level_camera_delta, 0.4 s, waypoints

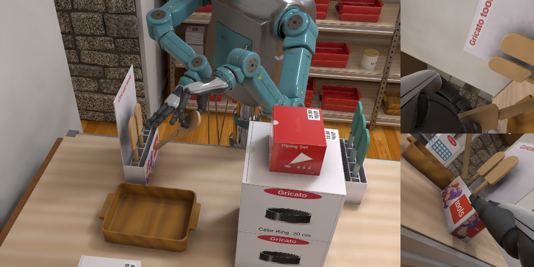R -101 885 1096, -30 91 -28, -53 -40 -74, 30, tips 56 104 74, 27 144 97, 4 154 102. L -32 689 869, -29 78 -56, 80 52 31, 1, tips 15 -37 124, 21 -53 126, 6 -53 125. Camera 2041, 0 64 77, 100 0 0

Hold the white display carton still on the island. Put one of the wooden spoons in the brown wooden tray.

R500506502503500498484t500500500i499495506m501493506 L508514466515471512499t506463481i497527485m499513492
